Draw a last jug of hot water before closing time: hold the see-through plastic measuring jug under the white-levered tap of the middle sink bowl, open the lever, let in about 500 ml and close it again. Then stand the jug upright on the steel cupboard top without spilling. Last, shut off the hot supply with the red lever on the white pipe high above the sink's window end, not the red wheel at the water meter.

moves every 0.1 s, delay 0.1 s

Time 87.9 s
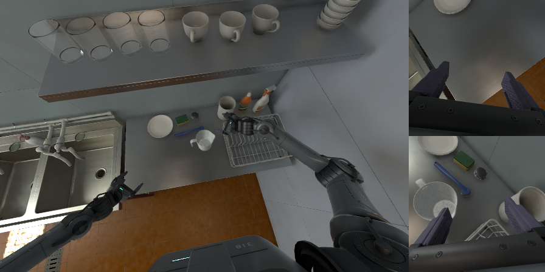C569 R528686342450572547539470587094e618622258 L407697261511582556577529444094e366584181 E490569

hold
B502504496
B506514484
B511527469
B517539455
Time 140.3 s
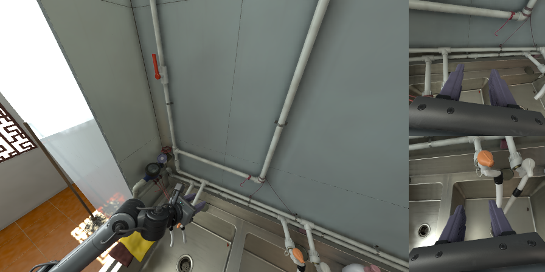C526 R588681262530569565591500459042e603636141 L511642331563553557567500426045e401642280 E530526

hold
hold
hold
hold
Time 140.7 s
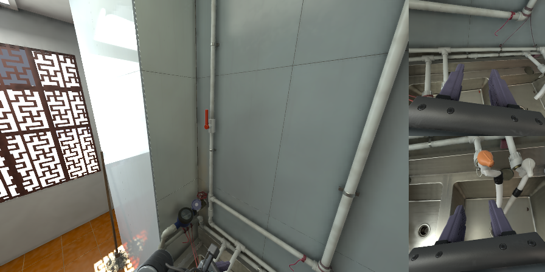C515 R593685247541569559583500444042e587640126 L529646329571553545554500416045e412646297 E539515

hold
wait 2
L498493504
L496484510501499499500
L494473517502498497500
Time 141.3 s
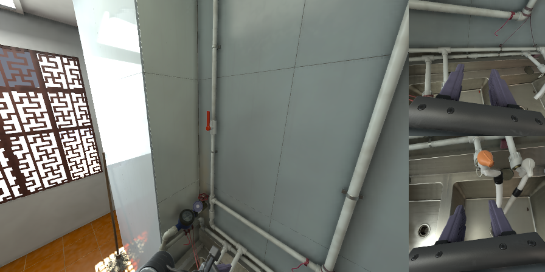C515 R593685246541569559582500443042e586640125 L529644330572553545553500415045e412645300 E540515

L492465521503497496500
L490459524503497496500
L489455527504497497500
L489454528504497496500e504479517
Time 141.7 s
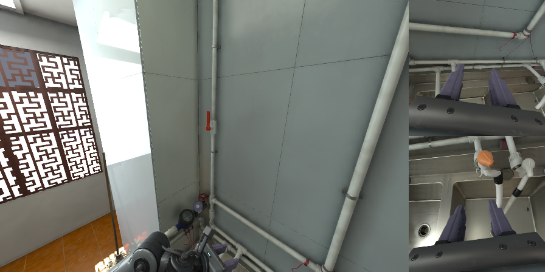C515 R593685247541569559582500443042e586640125 L526631338573547550556501417045e412639305 E540515

L489454528503497496500e504481515
L489455527503497496500e497473516
L489454527504497496500e491467516
L488455527504497496500
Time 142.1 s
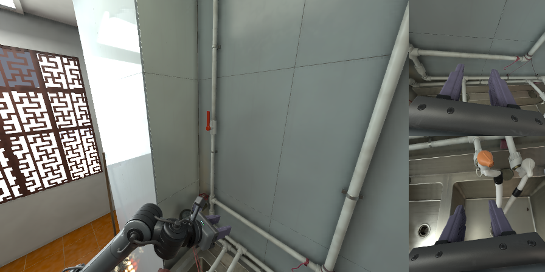C515 R593685247541569559582500443042e586640125 L521608352573539556561502420045e411625314 E540515

L488454527503496496500
L489454527503497496500e496472510
L489454528504497496500e494472508
L488454527504497496500
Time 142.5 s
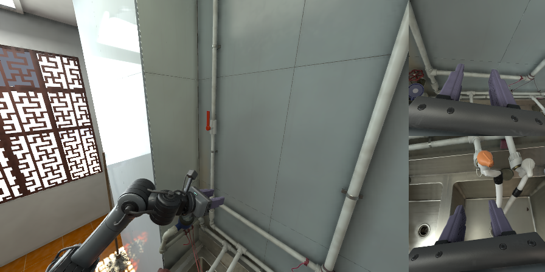C515 R593685247541569559582500443042e586640125 L515587364572532562564502424045e410613318 E540515

L489454526504497495500
L489454527504496495500
L489455527503497496500
L489454527503497496500
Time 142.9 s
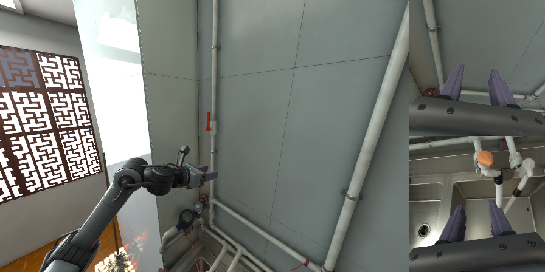C515 R593686247541569559582500443042e586640125 L511570374571524566568502427045e413607321 E540515

L489455527504497496500
L488455527504496496500
L488454527504496496500e514480506
L488454526504497496500e517481506
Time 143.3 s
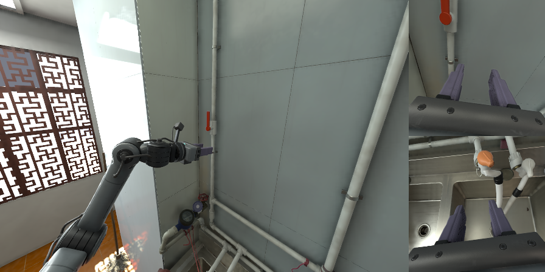C515 R593686247541569559582500443042e586640125 L505547388568516571572501430045e419596325 E540515

L488455526503497496500e514477505
L489458524503497496500e513477504
L490462522503497496500e510478502
L494473516503498497500
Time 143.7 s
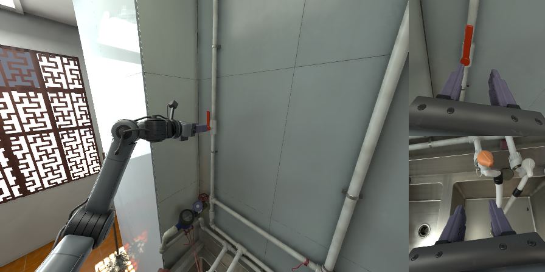C515 R593685247541569559582500443042e586640125 L501528399566509574575500433045e426585326 E540515

L495482510502498498500
L498492505
hold
hold
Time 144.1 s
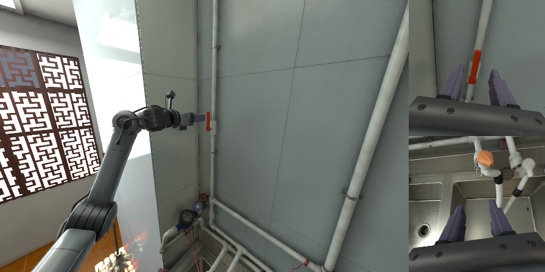C515 R593686247541569559582500443042e586640125 L499521403565506576576500435045e427583326 E540515

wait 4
L501500500
hold
hold
hold
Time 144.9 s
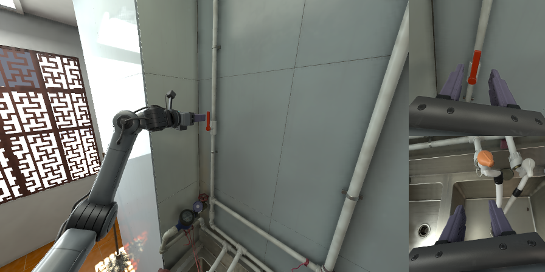C515 R593686247541569559582500443042e586640125 L499521403565505576576500435045e427583326 E540515

L504501505500500500495
L509501511
L514501516
L516501520
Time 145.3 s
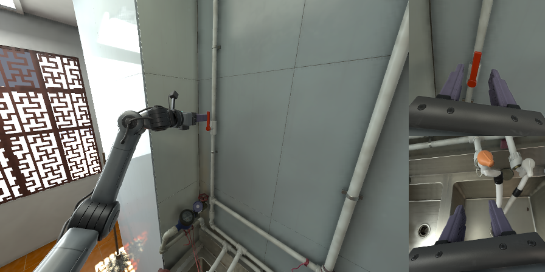C515 R593686247541569559582500443042e586640125 L503522407565506576576500435040e430581327 E540515

L518502521
L518502520
L514501516
L509501512
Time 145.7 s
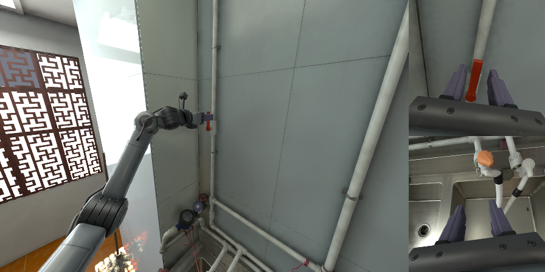C515 R593686247541569559582500443042e586640125 L510522416565506576576500435040e436578327 E540515

L505501506
hold
L500500500
L500500500500500500460
L500500500
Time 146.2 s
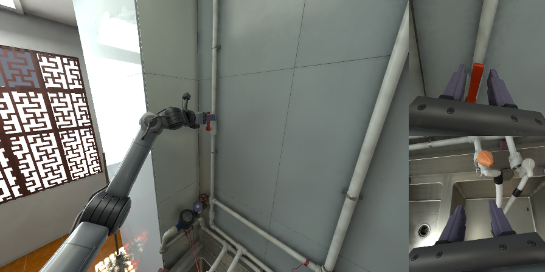C515 R593686247541569559582500443042e586640125 L511523417565505576576500435040e437577327 E540515

hold
hold
hold
hold
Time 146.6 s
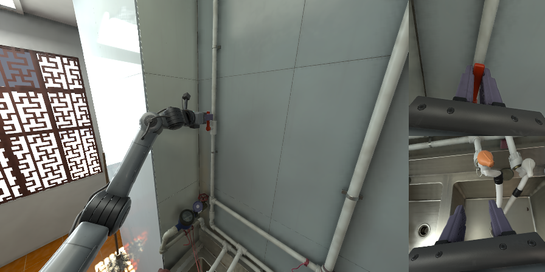C515 R593686247541569559582500443042e586640125 L511523417565505576576500435016e437577326 E540515

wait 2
L503500497504500504500
L505500495508500508500
L508501493513500514500
L510501491516500517500
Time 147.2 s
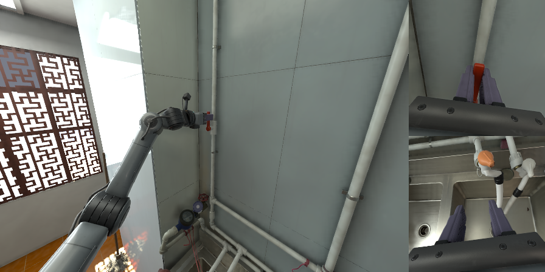C515 R593686247541569559582500443042e587640125 L512523417565505576575508435016e436578327 E540515

L510502490516500518500
L511503490516500518500
L511504490517500518500
L511505490517500518500
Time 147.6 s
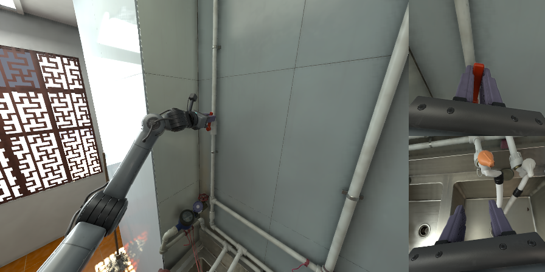C515 R593686247541569559582500443042e586640125 L515523414564503577571534439016e434578326 E540515

L511506490516500518500e496504500
L511507490516500518500e496505500
L511508490516500518500
L510509491517500518500
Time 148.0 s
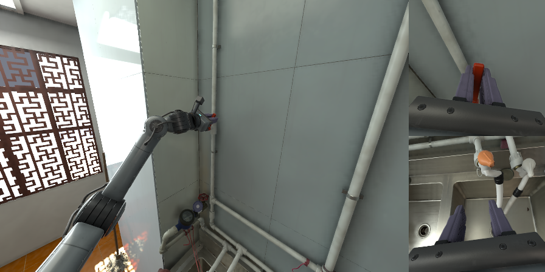C515 R593685247541569559582500443042e587640125 L517524412563502578563558448017e432579326 E540515

L510510491516500518500
L509510491516500518500
L509511492516501518500
L509512492516501518500
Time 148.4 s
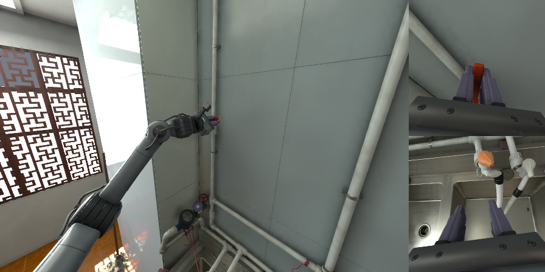C515 R593685247541569559582500443042e587640125 L519527410563500578550577460017e429579326 E540515

L508513493516500518500
L508513493516500518500e485497497
L507514494516500518500e483493497
L506514494516500518500e485495497
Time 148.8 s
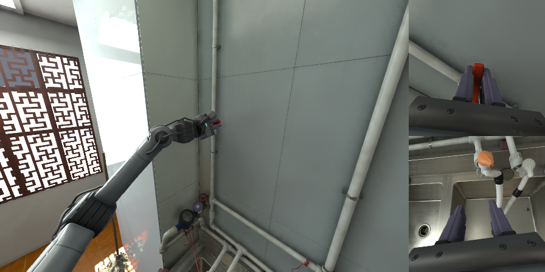C515 R593685247541569559582500443042e587640125 L521530409563498578533591475017e424578325 E540515

L506515495516500518500e486494497
L506515495516500519500e484489495
L505515496516500519500e482482493
L505515496516500518500e482476491
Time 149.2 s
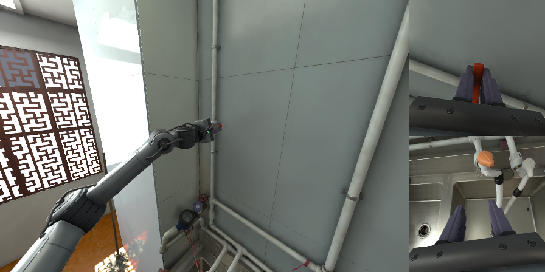C515 R593686247541569559582500443042e586640125 L522534408563497577515599492017e418573324 E540515

L504515497515500517500e483474489
L503515498513500515500e489477491
L502512498509500512500e493487494
Le498495498
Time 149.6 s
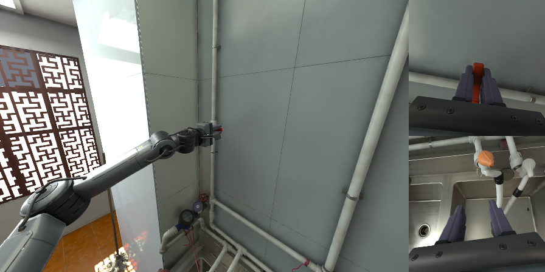C515 R593685247541569559582500443042e586640125 L522536407564495577501600505018e413564320 E540515

hold
hold
L502509498504500505532
hold
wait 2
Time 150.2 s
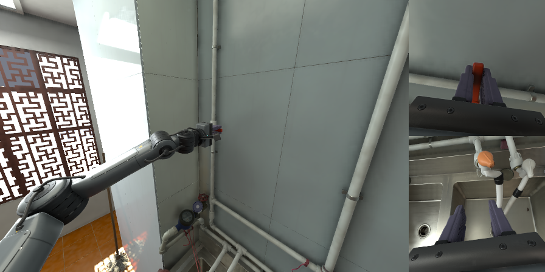C515 R593685247541569559582500443042e586640125 L522536407564495577501600505018e413563320 E540515

hold
L500499501
L499499500
L495500494
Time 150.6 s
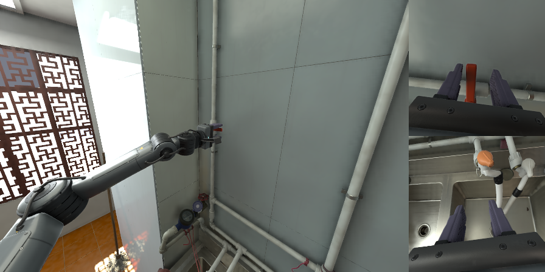C515 R593685247541569559582500443042e587640125 L522538407564496577497600508050e413564320 E540515

L490500488
L483501481499500500500
L478503474498500498540
L476507467495500494540
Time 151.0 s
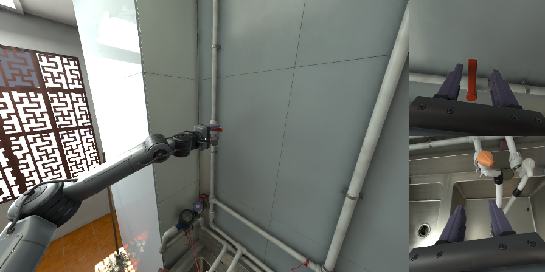C515 R593685247541569559582500443042e586640125 L516538401564496577497600508050e404566317 E540515

L477512463492500492540
L479513465491500491540
L483513470492500491540
L488511478493500493532
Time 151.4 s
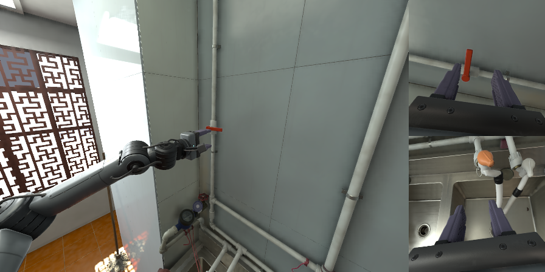C515 R593685247541570559582500443042e587640125 L507543385563497577509600497069e392573312 E540515

L493507486495500495500
L497503493
hold
hold
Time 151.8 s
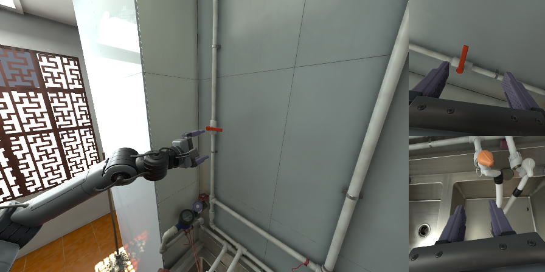C515 R593685247541569559582500443042e587640125 L504546380563497577515598491094e389574311 E540515

hold
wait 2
L504496507501500501460
L509492514502500502460
L516487523503500504460e519486509
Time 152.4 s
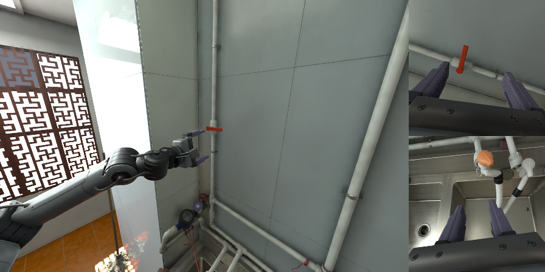C515 R593685247541569559582500443042e587640125 L505545382563497577514599492094e392573312 E540515

L521484529504500505500e527482512
L523483532505500504500e528483511
L523486532504500503460e530486511
L522490529502500502500
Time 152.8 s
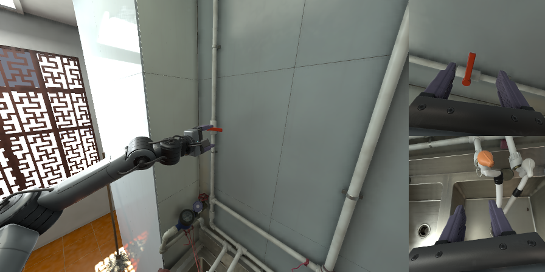C515 R593685247541569559582500443042e586640125 L514538395564497577508600498058e404566317 E540515

L520495525501500501500
L516499520
L512500514
L506499507
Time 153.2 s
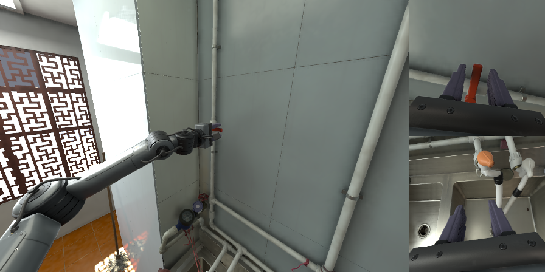C515 R593685247541569559582500443042e586640125 L522536405564497577506600499040e414563320 E540515

hold
L500500500
L500500500500500500460
hold
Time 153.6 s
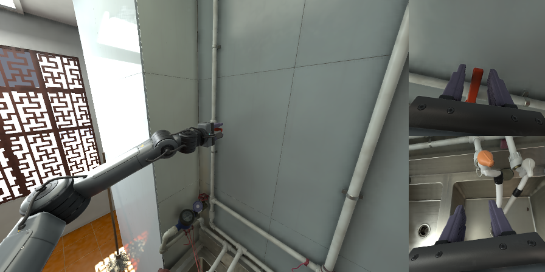C515 R593685247541569559582500443042e587640125 L523536406564497577506600499040e414563320 E540515

hold
hold
hold
hold
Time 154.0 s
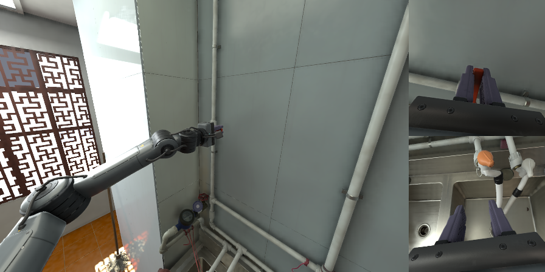C515 R593685247541569559582500443042e586640125 L523536406564497577506600499016e414563320 E540515

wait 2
L500503500503500503500
L500505500505500506500
L500508500509500510500
L500511500512500513500e494498497
L500512500512500513500e495490495
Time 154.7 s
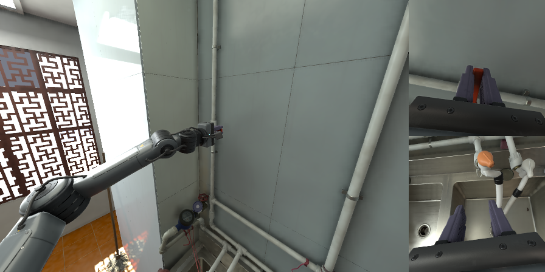C515 R593685247541569559582500443042e586640125 L523537406564497577501600504016e414562320 E540515

L500512501510500511500e495487494
L500512500508499509500e496492496
hold
L500512500
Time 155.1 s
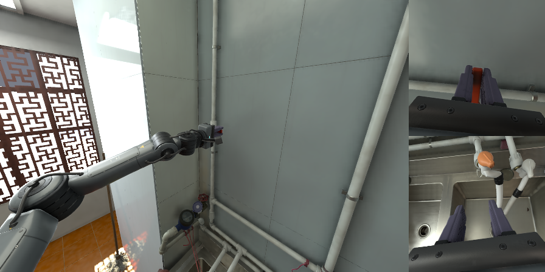C515 R593686247541569559582500443042e586640125 L523537406564495576495599511019e413559318 E540515

hold
L500512500504500507531
hold
hold
hold
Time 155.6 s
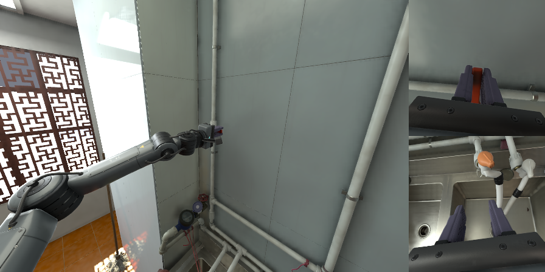C515 R593685247541569559582500443042e586640125 L523538406564496576494599511024e412559318 E540515

hold
L500500500
L499499500
L495500495
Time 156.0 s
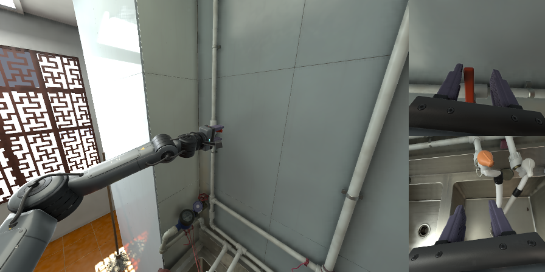C515 R593685247541569559582500443042e586640125 L523540406565496576489598514050e412559318 E540515

L490500488
L483501480500500499500
L478503473498500497540
L475508467495500494540
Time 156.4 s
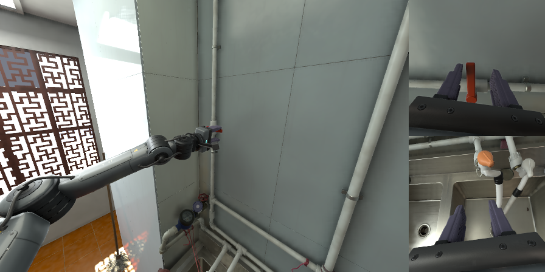C515 R593685247541569559582500443042e586640125 L518540400564495576490599514050e403562316 E540515

L476512464492500492540
L480514465491500491540
L484513470491500491536
L488509478493500493500
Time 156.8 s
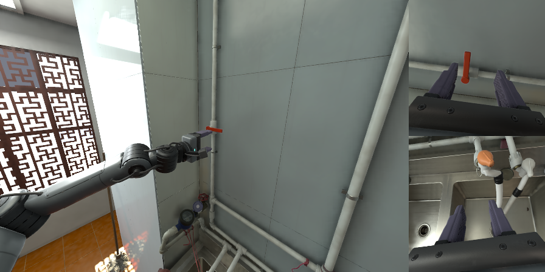C515 R593685247541570559582500443042e586640125 L508545384564496577502600503080e391570311 E540515

L492506486496500495500
L497503493
L499501498
hold
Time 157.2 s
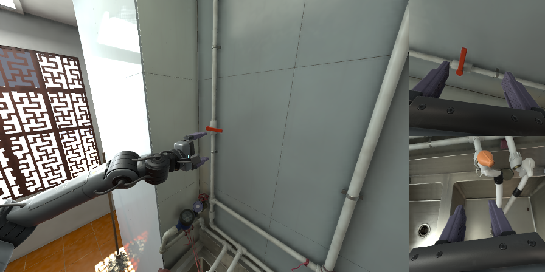C515 R593685247541569559582500443042e586640125 L505548379564496577509600498094e388572310 E540515

hold
hold
hold
hold
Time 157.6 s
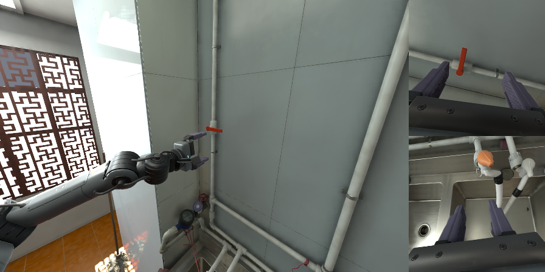C515 R593685247541569559582500443042e586640125 L505548379564496577509600498094e388572310 E540515

hold
hold
hold
hold
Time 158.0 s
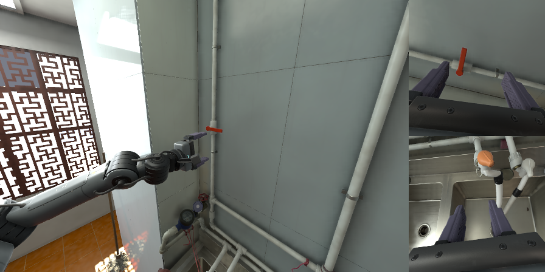C515 R593685247541569559582500443042e586640125 L505548379564496577509600498094e388572310 E540515

done
